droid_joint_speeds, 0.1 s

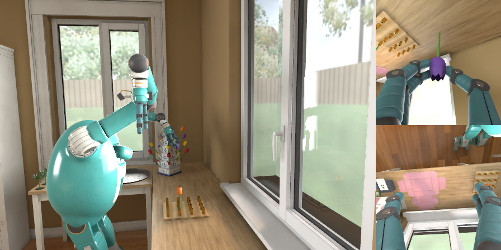R joints 128 9 78 101 54 116 -7, 288 -417 557, 0 0 -100, 0 100 0, 126, tips 0 -75 146, 12 74 147, -12 74 147. L joints 61 105 -54 111 -72 51 81, 466 393 335, 47 -26 -84, 52 85 3, 22, tips 0 20 145, 12 -22 147, -12 -18 146. Torso joints 486. Base. Camera 366 -1341 656, 10 99 -10, 99 -11 -2

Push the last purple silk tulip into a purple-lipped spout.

[0.00, 0.00, 0.00, 0.00, 0.00, 0.00, 0.00, 0.00, 0.000, 0.000, 0.000, 0.000, 0.000, 0.000, 0.000, 0.000, 0.000, -0.24, 0.75, -0.24, -0.11, 0.83, -0.40, -0.70, 0.94, 0.000, 0.000, 0.000, 0.000, 0.000, 0.000, 0.000, 0.000, 0.000, 0.000, 0.000, 0.000, 0.00]
